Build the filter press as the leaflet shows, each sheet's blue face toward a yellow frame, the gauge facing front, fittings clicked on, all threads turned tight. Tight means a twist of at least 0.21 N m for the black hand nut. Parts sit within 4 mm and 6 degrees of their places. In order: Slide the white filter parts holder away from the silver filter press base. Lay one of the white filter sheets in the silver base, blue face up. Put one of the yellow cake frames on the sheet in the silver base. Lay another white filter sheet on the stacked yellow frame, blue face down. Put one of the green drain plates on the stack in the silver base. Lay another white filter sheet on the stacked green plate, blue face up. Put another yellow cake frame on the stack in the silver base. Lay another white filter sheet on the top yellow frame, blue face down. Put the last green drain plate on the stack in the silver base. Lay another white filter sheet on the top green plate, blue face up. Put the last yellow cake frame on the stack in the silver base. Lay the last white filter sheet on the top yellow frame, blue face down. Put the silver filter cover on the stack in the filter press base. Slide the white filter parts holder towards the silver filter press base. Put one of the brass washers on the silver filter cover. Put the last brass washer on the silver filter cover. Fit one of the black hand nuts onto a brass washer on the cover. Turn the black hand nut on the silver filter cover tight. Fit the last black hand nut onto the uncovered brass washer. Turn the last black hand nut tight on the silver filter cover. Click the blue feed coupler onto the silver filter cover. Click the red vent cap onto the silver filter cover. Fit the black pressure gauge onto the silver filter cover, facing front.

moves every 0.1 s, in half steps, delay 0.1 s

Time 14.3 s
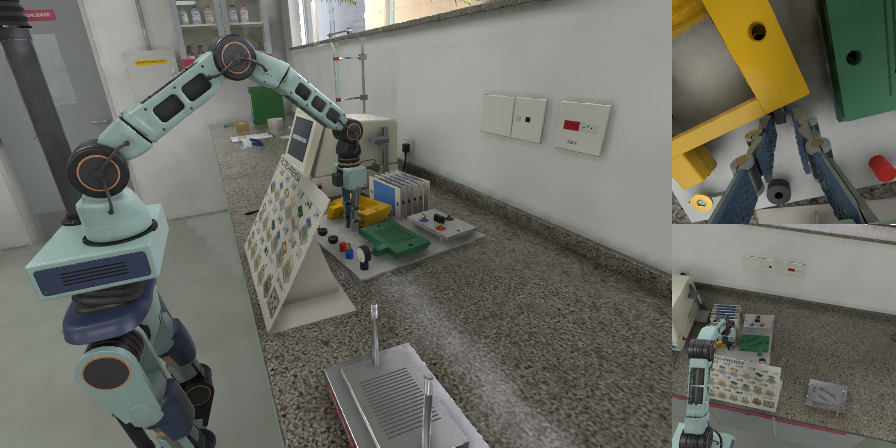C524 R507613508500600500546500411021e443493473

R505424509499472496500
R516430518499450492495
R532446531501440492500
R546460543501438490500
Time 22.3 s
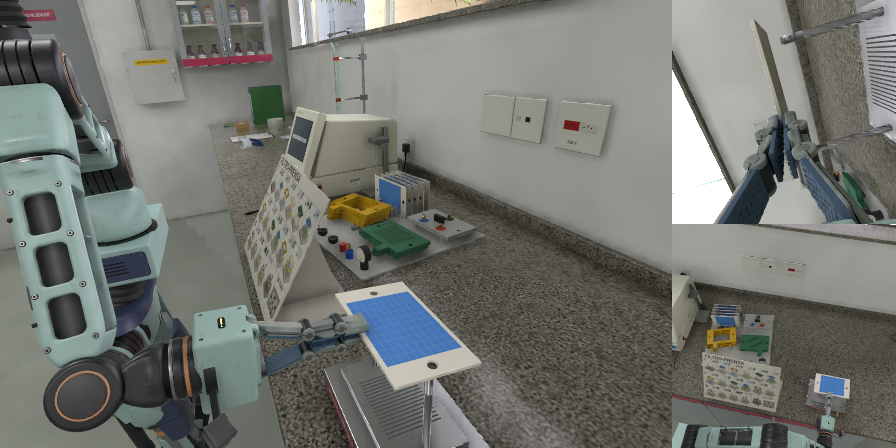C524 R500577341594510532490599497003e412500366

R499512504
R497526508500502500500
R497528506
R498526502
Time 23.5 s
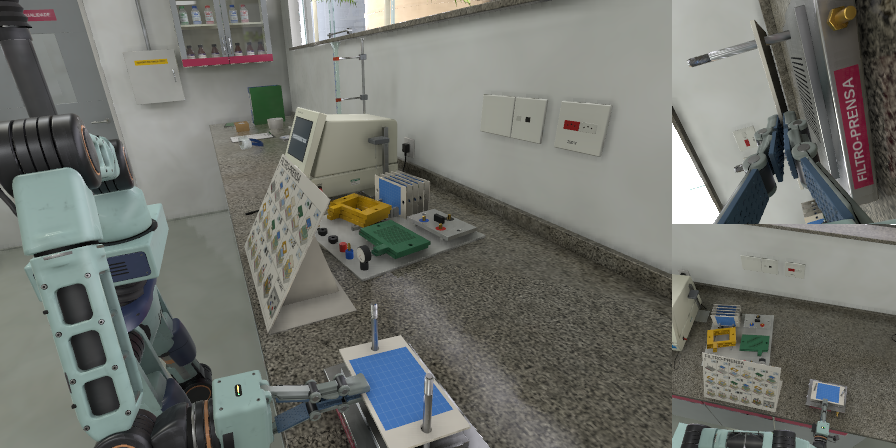C524 R499606343594511531489599496003e415520359

R498518500500502502500
hold
R498500500
hold
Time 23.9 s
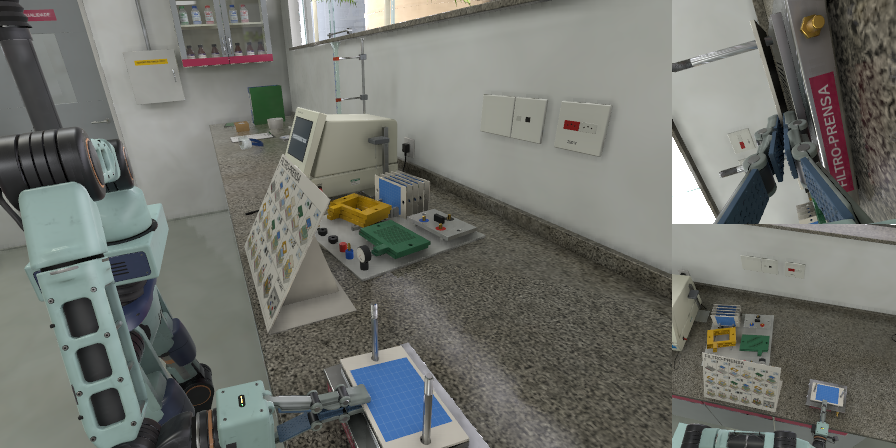C524 R499609343594512530489599496003e415523358

R498500500502500500510
R498496500502500500507
R496494497
R483492493
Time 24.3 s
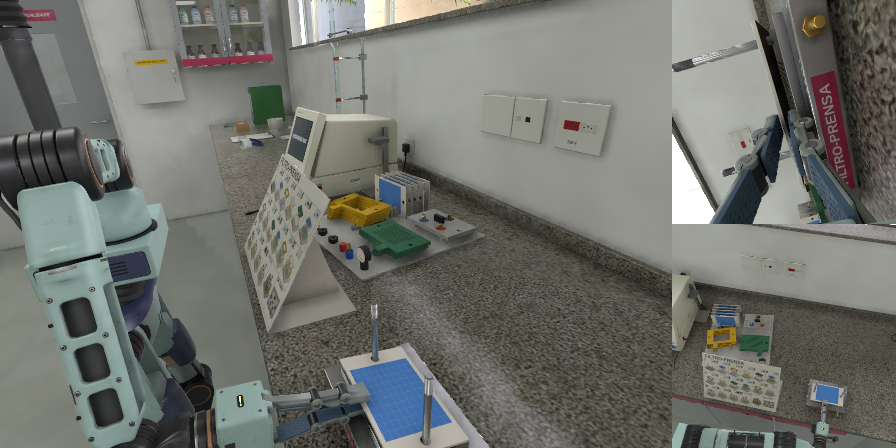C524 R499609342594512531489599496013e415523358

R465490493498500502500
R460474512489490508500
R468456538479480517500
R480442570474472525500
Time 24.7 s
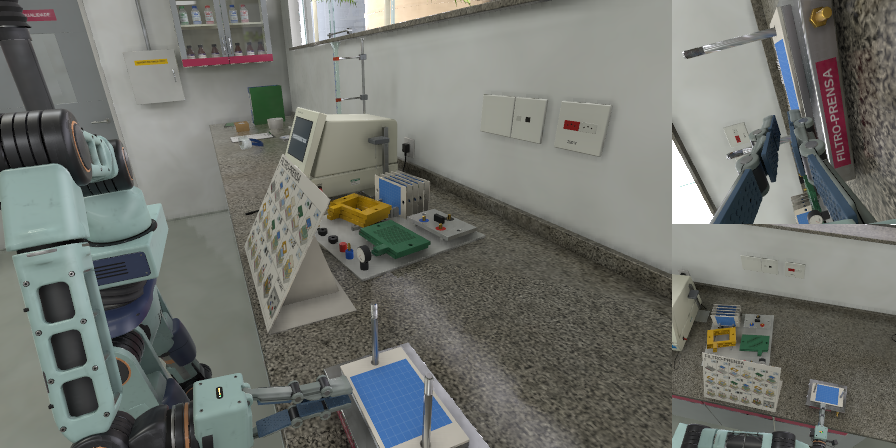C524 R492605343592518534485598490013e413518358

R490434594474468527500
R503436604474468525500
R517440608475470521500
R525446607477472517500
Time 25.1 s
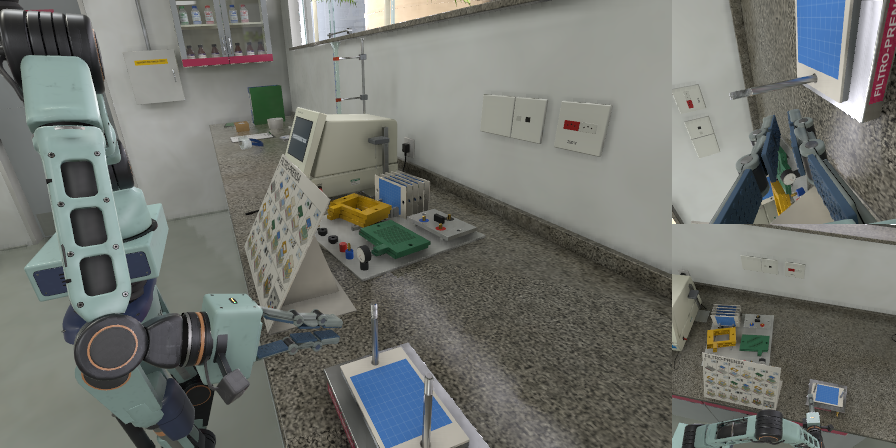C524 R491591363578541546472590467013e417492374

R533444610477472517540
R537448604478474515540
R544448603478474513540
R546452604476474513540
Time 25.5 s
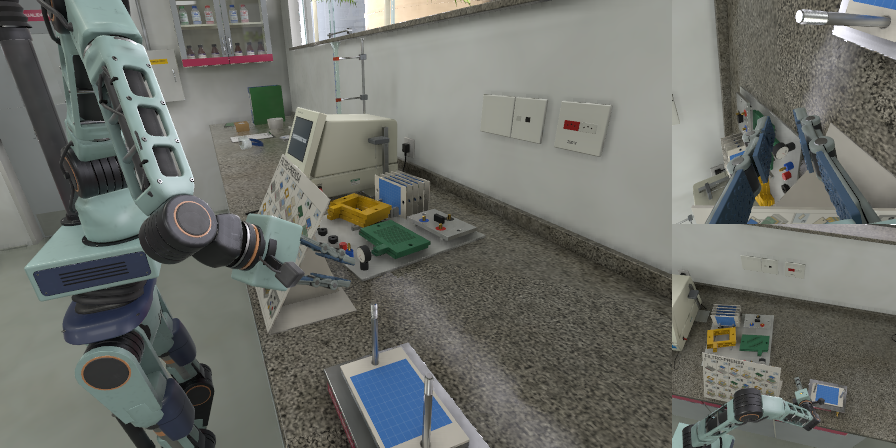C524 R498579386563558551471579446032e419475395

R548454602474474512540
R546458602474474510540
R546466604476474511540
R541476609478478511537
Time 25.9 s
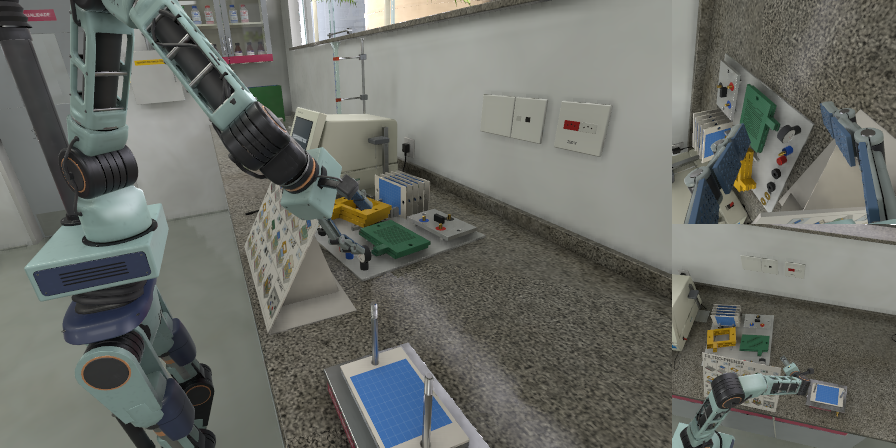C524 R508569409547573549477564427088e418466413

R534488612482484512500
R527500617484490512500
R519512618486494510500
R511520619490500511500
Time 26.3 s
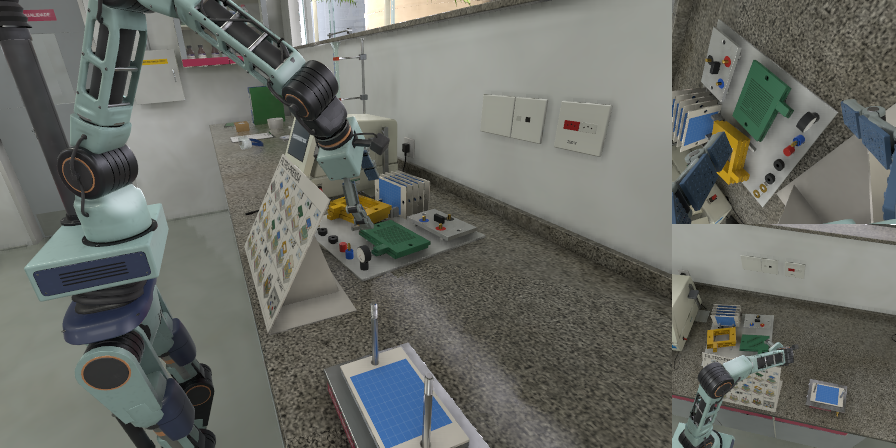C524 R515568434534584543480551416118e420464426

R507524618492504511500
R505526616494506511500
R503528620494508511500
R501528615494512511500
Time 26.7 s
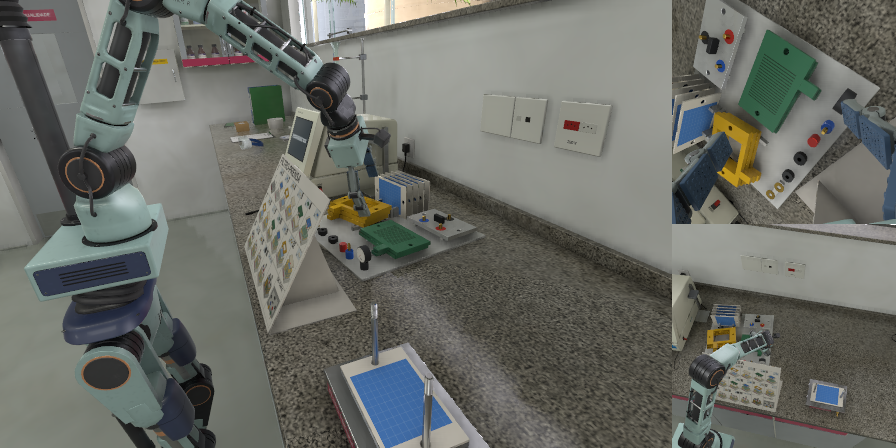C524 R517573460528589537473544414118e423465438

R499530617494512511500
R499530615494514511500
R497530617494514511500
R497530615494516513500
